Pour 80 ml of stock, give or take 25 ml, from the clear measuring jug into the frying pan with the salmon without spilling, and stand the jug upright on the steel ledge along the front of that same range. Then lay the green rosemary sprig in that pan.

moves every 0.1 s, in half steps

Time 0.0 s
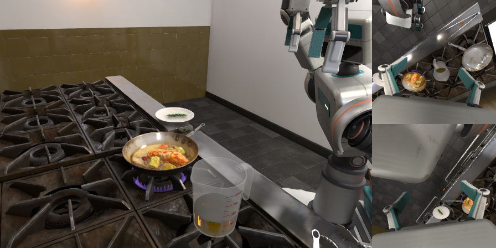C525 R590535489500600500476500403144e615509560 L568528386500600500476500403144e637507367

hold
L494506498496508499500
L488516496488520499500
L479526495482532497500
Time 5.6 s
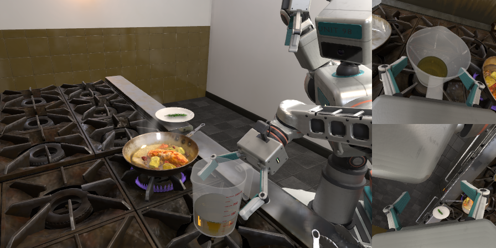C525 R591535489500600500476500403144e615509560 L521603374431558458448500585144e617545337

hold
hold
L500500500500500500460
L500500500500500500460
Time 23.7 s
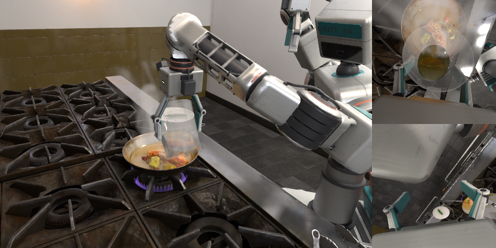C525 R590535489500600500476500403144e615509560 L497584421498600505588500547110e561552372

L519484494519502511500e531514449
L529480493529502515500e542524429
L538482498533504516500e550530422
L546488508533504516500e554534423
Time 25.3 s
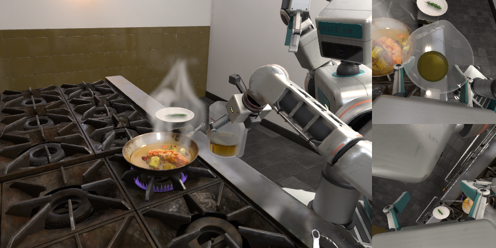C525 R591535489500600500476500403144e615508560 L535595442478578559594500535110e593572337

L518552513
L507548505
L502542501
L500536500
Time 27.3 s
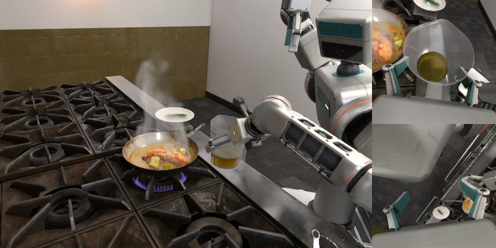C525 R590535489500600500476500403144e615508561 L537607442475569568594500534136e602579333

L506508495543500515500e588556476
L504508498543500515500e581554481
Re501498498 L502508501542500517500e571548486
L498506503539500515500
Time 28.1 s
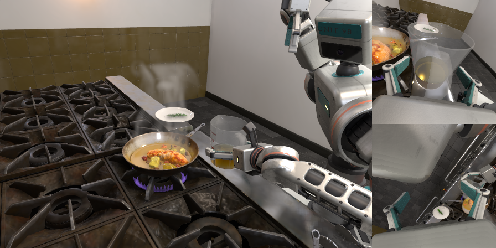C525 R590535489500600500476500403144e615509560 L537610443467533588594500535136e620592328

hold
hold
L500500500500500500460
L500500500500500500460
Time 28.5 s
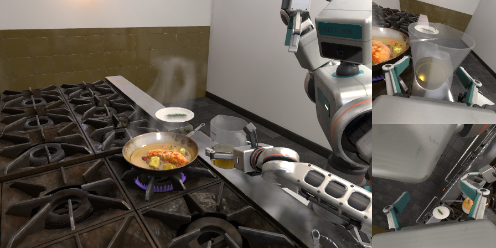C525 R590535489500600500476500403144e615509560 L537610443467533589594500535136e621592328

L500500500500500500460
L500500500500500500460
L500500500500500500460
L502500501500500500490
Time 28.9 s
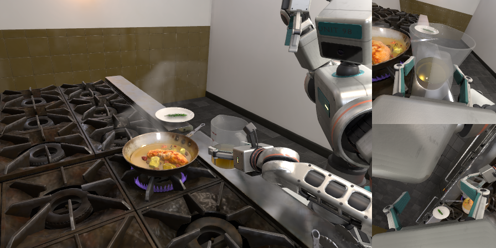C525 R590535489500600500476500403144e615509560 L537610443467533589594500535108e621592328

L500488500500500500490
L502464501500500500490
L500440500
L502426501
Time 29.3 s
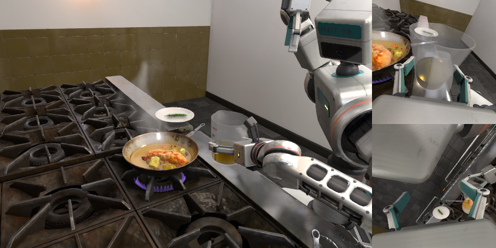C525 R590535489500600500476500403144e615509560 L537604443467533588594500535108e620592328

L500422500
L500422500
L500434500
L500458500
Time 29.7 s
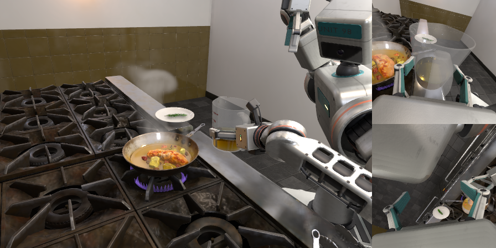C525 R590535489500600500476500403144e615509560 L537593443467533588594500535108e618590329

hold
hold
hold
hold
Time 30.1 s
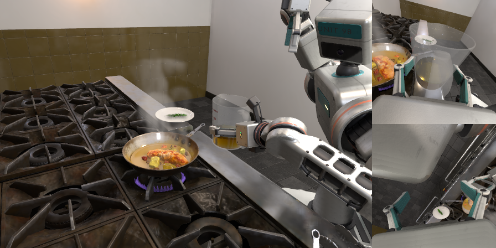C525 R590535489500600500476500403144e615509560 L537591443467533589594500535108e618590329

hold
hold
L500500500
hold
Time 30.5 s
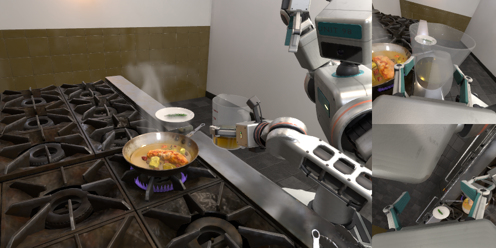C525 R590535489500600500476500403144e615509560 L537591443467533589594500535108e618590329

L500500500
hold
hold
L485490487494494498500
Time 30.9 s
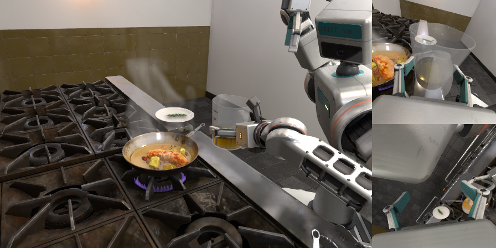C525 R590535489500600500476500403144e615509560 L537592443467533589594500535108e618590329

L470482474489488495500
L454476461483482493500
L449476454482480490500
L444476451481478489500
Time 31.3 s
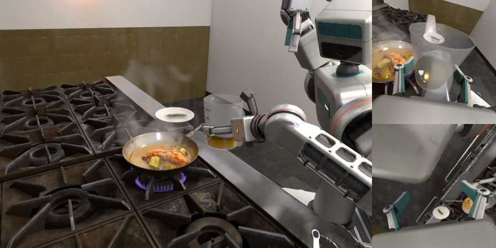C525 R590535489500600500476500403144e615509560 L529588437461543581590499544108e615588329

L442478450479476488500
L438480449476476488500
L438484449475476487500
L437488451474478484500
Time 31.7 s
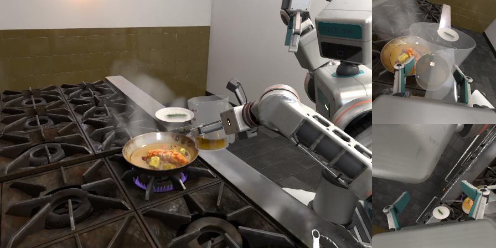C525 R590535489500600500476500403144e615509560 L519586428454556569583499555108e608582331

L439490455473480483500
L442490461474480482500
L445492467474482482500
L451496473474484482500
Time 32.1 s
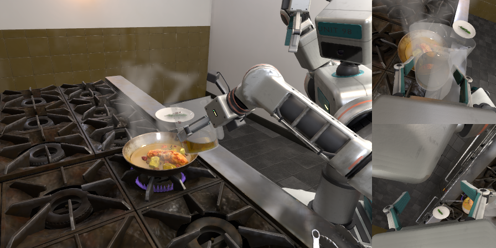C525 R590535489500600500476500403144e615509560 L509585422455571554577500564108e598574335

L456498479475488483500
L463502486477490481500e442452538
L467504491477492481500e442458540
L472506498477494481500e446458543
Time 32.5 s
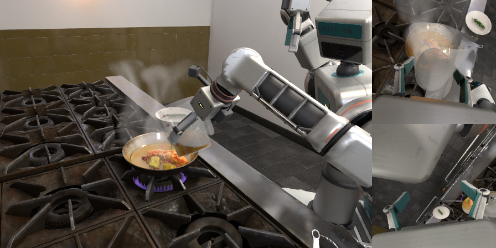C525 R590535489500600500476500403144e615508560 L504585419460581543573500568108e589565341

L476506500478496482500
L481506503481496485500
L484506506483498486500
L488506506485498487500
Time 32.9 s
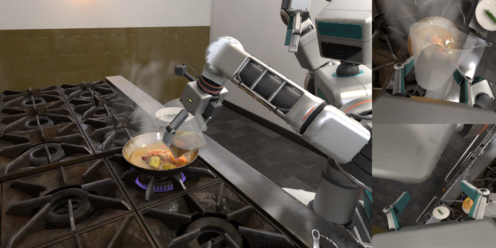C525 R590535489500600500476500403144e615509560 L500587420469590531572501570108e581559348

L490506508486498488500
L491506509486498488500
L494504508488500489500
L497502505
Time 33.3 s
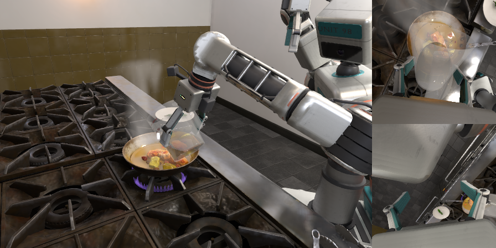C525 R590535489500600500476500403144e615508560 L498588421475594524571501570108e576554354

hold
L500498500
hold
hold
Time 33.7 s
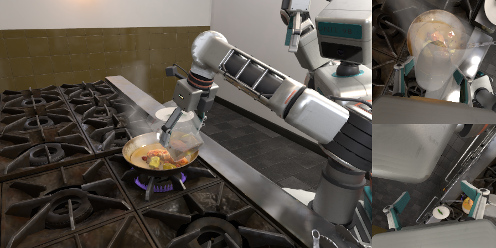C525 R590535489500600500476500403144e615508560 L498588421476594523571501570108e575553355

hold
hold
hold
hold
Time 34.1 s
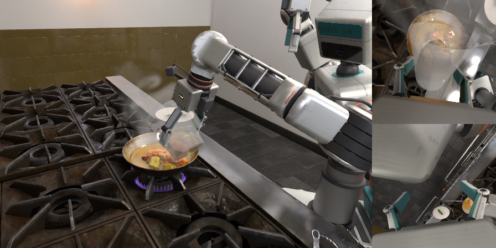C525 R590535489500600500476500403144e615509560 L498588422476594523572501570108e575553355

hold
hold
hold
hold
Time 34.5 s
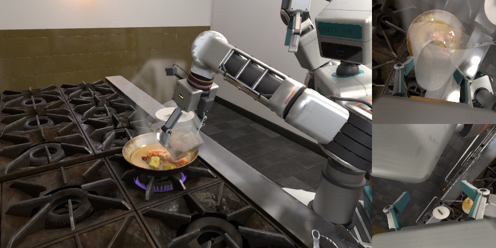C525 R590535489500600500476500403144e615509560 L498588422476594523572501570108e575553355

hold
hold
hold
hold
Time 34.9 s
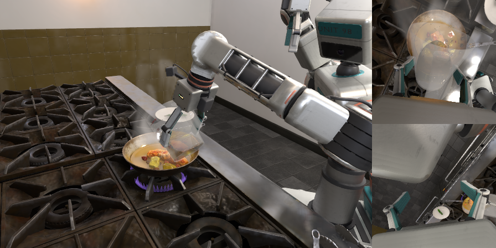C525 R590535489500600500476500403144e615509560 L498588422476594523572501570108e575553355

hold
hold
hold
hold
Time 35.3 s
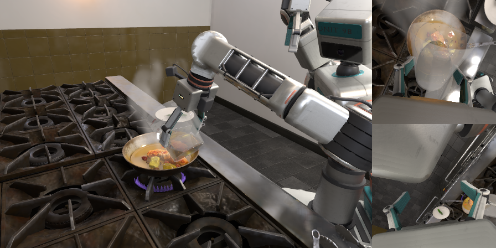C525 R590535489500600500476500403144e615509560 L498588422476594523572501570108e575553355

L499498502497500498500
L498498503495500494500
L497498505493500493500
L495496507493500493500
